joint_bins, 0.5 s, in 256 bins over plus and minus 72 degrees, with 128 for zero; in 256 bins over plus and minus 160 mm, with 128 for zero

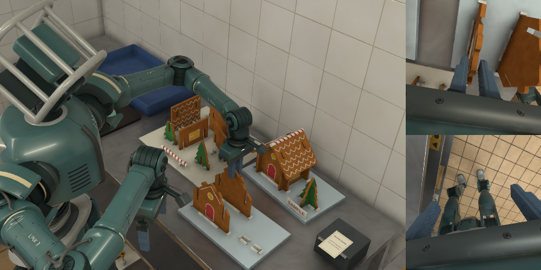R joints 104 38 -83 123 -72 97 -93, 336 -108 1170, 0 0 -100, 0 -100 0, 110. L joints 82 60 -87 102 -94 87 9, 456 304 1022, 0 0 -100, -53 -85 1, 17. Torso joints 495. Base. Camera 634 -852 2061, -19 77 -61, 97 26 2

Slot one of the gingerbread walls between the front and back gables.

128 128 128 128 128 128 128 255 138 135 135 129 137 143 120 102 128 128 128 128
